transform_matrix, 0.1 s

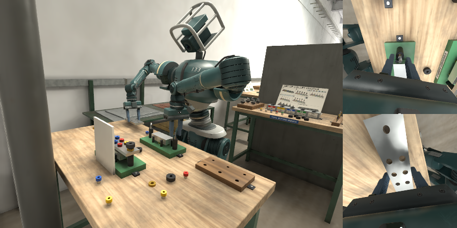R 207 -361 50, 6 28 -96, -97 24 1, 58. L 268 87 103, 0 0 -100, 97 -26 0, 31. Base. Camera 854 652 402, -68 -69 -25, -72 69 5
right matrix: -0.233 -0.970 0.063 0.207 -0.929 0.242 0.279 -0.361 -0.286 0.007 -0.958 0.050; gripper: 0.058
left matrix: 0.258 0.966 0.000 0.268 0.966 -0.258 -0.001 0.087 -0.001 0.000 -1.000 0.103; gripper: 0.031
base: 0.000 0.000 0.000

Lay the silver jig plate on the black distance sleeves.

right matrix: -0.205 -0.975 0.089 0.210 -0.890 0.224 0.397 -0.360 -0.407 0.002 -0.913 0.107; gripper: 0.048
left matrix: 0.258 0.966 -0.001 0.285 0.966 -0.258 -0.001 0.096 -0.001 -0.001 -1.000 0.126; gripper: 0.038
